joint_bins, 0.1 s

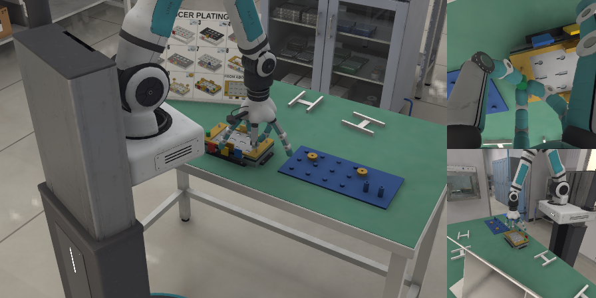R joints 3 21 138 0 21 -43, 407 -19 64, 0 0 -100, 77 64 0, 10, tips 0 -13 133, 94 -31 143, 8 11 132, -7 11 132, -94 -31 143. Torso joints 715. Base. Camera -474 -977 919, 52 65 -56, 78 -63 -1

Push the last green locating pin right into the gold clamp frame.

128 128 128 128 128 128 0 128 128 128 128 128 128 128 128 128 128 128 128 128 128 128 128 128 128 128
